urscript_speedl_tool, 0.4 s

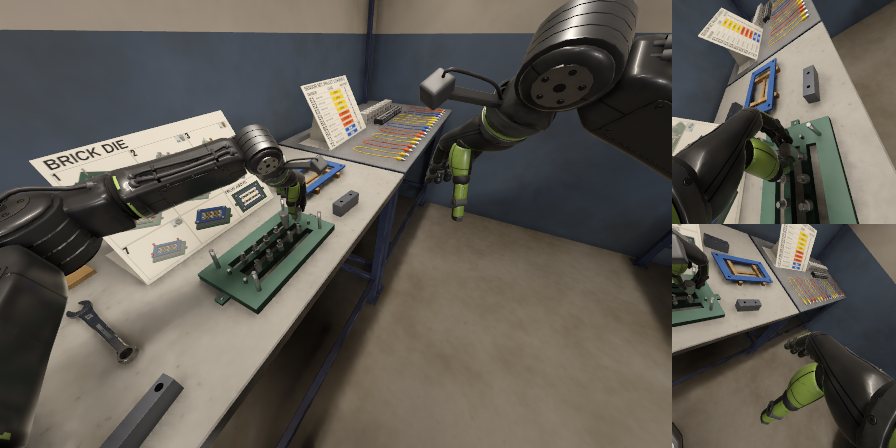R 183 210 348, 0 100 0, 0 0 100, 96, tips 15 -12 123, 21 106 124, 4 106 125, -13 107 122, -28 104 102. L -99 348 494, 0 100 0, -17 0 -98, 17, tips 14 -29 124, 24 -61 126, 6 -62 125, -10 -43 56, -22 -42 51. Base. Camera 441, 0 62 78, 100 0 0

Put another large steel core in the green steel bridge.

speedl(in_tool([0.000, 0.000, 0.000, 0.00, 0.00, 0.00]), a=5) # right
rq_move(0) # right
set_thumb([0.000, 0.000, 0.000]) # right
set_index([0.000, 0.000, 0.000]) # right
set_middle([0.000, 0.000, 0.000]) # right
set_ring([0.000, 0.000, 0.000]) # right
set_little([0.000, 0.000, 0.000]) # right
speedl(in_tool([-0.006, 0.001, 0.002, 0.00, 0.00, 0.00]), a=5) # left
rq_move(249) # left
set_thumb([0.000, 0.000, 0.000]) # left
set_index([0.000, 0.000, 0.000]) # left
set_middle([0.000, 0.000, 0.000]) # left
set_ring([0.000, 0.000, 0.000]) # left
set_little([0.000, 0.000, 0.000]) # left
set_base([0.000, 0.000, 0.000])
